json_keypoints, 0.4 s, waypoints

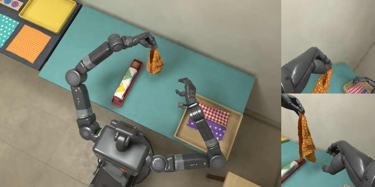R 514 -151 331, 24 62 -75, 92 9 37, 46, tips 14 16 124, 21 77 126, 4 77 125, -12 77 122, -28 79 110. L 606 60 500, 5 -83 -56, -97 8 -21, 0, tips 13 -40 125, 21 -50 125, 3 -48 126, -13 -47 122, -28 -49 109. Base. Camera 29 -115 1626, 26 11 -96, 43 -90 1
{"right": {"points": [484.5, -224.9, 420.9, 483.5, -153.8, 318.8, 544.2, -148.1, 343.4], "thumb": [14.4, 16.3, 124.3], "index": [21.0, 76.8, 125.5], "middle": [3.7, 77.5, 125.3], "ring": [-12.5, 77.2, 121.9], "little": [-27.6, 79.2, 109.7]}, "left": {"points": [600.4, 158.7, 567.8, 596.7, 60.4, 498.4, 616.1, 58.7, 502.6], "thumb": [13.0, -40.4, 124.7], "index": [20.8, -49.6, 125.4], "middle": [3.1, -48.1, 126.3], "ring": [-12.5, -46.8, 121.9], "little": [-28.0, -48.8, 109.3]}, "base": [0.0, 0.0, 0.000]}

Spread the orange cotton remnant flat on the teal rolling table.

{"right": {"points": [483.7, -223.8, 421.5, 482.8, -152.8, 319.3, 543.5, -147.1, 343.9], "thumb": [14.5, 16.1, 124.3], "index": [21.0, 77.0, 125.5], "middle": [3.8, 77.6, 125.3], "ring": [-12.4, 77.4, 122.0], "little": [-27.6, 78.6, 109.7]}, "left": {"points": [599.5, 160.0, 568.2, 595.9, 61.6, 498.9, 615.4, 59.9, 503.1], "thumb": [15.7, -54.8, 119.7], "index": [20.4, -41.3, 121.8], "middle": [4.1, -43.1, 123.8], "ring": [-12.5, -46.7, 121.9], "little": [-27.9, -48.8, 109.3]}, "base": [-51.3, 95.6, 0.000]}
